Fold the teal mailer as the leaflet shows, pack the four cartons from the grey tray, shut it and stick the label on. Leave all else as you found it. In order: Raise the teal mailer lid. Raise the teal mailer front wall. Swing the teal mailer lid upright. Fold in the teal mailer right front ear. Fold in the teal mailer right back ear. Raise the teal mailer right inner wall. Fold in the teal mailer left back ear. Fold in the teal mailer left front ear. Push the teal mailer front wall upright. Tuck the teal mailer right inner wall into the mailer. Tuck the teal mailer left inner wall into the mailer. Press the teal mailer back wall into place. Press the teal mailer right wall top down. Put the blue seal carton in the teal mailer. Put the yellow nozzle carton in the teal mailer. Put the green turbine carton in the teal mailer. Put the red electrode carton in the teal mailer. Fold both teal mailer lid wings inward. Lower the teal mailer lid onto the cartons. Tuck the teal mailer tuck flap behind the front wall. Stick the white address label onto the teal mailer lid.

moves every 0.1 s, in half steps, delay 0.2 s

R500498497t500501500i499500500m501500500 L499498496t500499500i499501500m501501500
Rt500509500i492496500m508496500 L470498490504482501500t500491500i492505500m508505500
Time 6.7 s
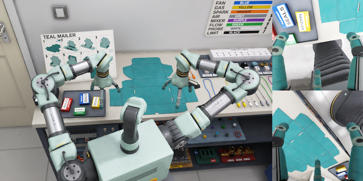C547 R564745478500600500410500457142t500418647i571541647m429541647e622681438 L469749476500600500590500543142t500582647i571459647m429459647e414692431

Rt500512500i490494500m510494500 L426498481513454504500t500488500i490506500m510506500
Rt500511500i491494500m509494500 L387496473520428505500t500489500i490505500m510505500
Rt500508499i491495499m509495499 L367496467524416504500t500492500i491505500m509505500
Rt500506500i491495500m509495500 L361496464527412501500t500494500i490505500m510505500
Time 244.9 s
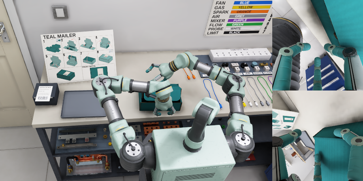C547 R533761521429570506536544417089t500448647i546525647m455526647e632725477 L549769469516597520495481598039t500526646i524486646m476486647e470717458

hold
Ri497504500
Lt500502500
hold
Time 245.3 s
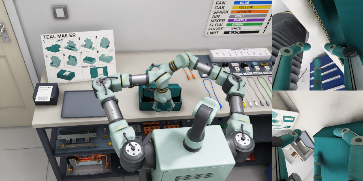C547 R533761521429570506536544418089t500448647i547524647m455526647e632725477 L549768474517598502497499600040t500528647i524486646m476486647e471718458

R501498496i497505500
R501502496503500500500 L503498494493500499500
R501512496508500500500 L506494489482500499500
R500520497514500500500i497505500 L508498483477502500500
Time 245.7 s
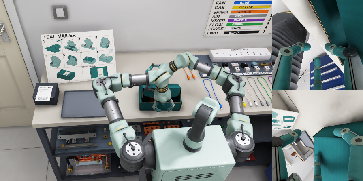C547 R533761521429570506536544418089t500448647i546525647m455526647e632725477 L549768474517599501497499600040t500528647i524486646m476486647e471718458

R499524496517500500500 L506510483483502500500
R499526496518500501500 L504522484
R500524494520500500500 L501530487
R500520494516502498500m502505501 L501526490
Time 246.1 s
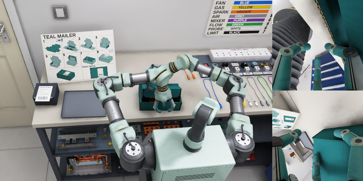C547 R533763522429569510536549421088t500448647i544527647m453522646e634726477 L550768472518598492497508600040t500528647i524486646m476486647e472719459

R500516494510502498500m505509501
Ri500501500 Lt500501499
Rm506511501 L500500500500500500500
Ri501501500m507511501
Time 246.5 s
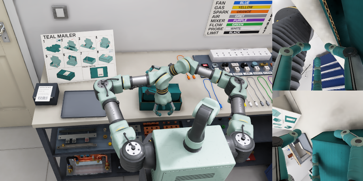C547 R533764522428568517536556426089t500448647i544528647m451520646e636727476 L550773470518598491497510599040t500528647i524486646m476486647e472722459

Ri501501500m507512501 L500498500
Rm508513501 Lt500502501
R500514497504500499500i501501500m508514501 L500502500t500503501
R500516497506500497500m508515501 L500506497
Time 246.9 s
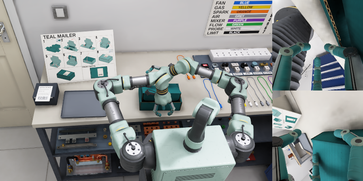C547 R533764522428567517535557426089t500448647i545527647m451520646e636728476 L550773470518598491497510599039t500527646i524486646m476486647e472722459

R500518497508500497500m507513501 L500510497t500503501
Ri500500499m508513500 L500510497
Ri500499500m508514500 L500508500
Rm509514500 Lt500503501
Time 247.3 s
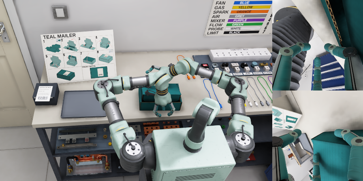C547 R533764522428567518535558427090t500448647i546527647m452522647e637728476 L550774470518598491497510599040t500527646i524486646m476486647e472723459

hold
Ri499501500m510515499
Rm511515499 Lt500503500
Rm511516499
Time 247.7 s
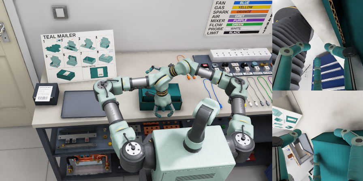C547 R533764522428566519535559427090t500448647i546526647m452524647e637728476 L550775470518598491497510599040t500528647i524486646m476486647e472724459

R501516499m512516499 L494494486t500498499i499501500m502502499
R501516504503498497500 L483488458t500493498i493504498m508505497
R501516504504498496500i498501500 L453470442501500501500t500487495i486508494m515509493
R503514503508498497500m511512499 L412446450507498504500t500502501i500500501m499499501
R501512499511498497500i499500500m509510499 L378426464511498506500m494497503
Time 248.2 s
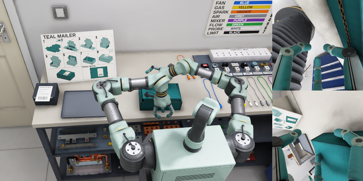C547 R533765522428566518535559427090t500448647i546526646m456530647e636728476 L548774466518598491497510599031t500523645i521488645m480488645e471724458

R501512499513498498500i500499500m508506499 L358418476514498506500
R501514499511500497500i501499500m507505499 L350422484514498506500
R501514501508500497500m506504500 L344434493514498508500
Rm506503500 L340450503517498511500
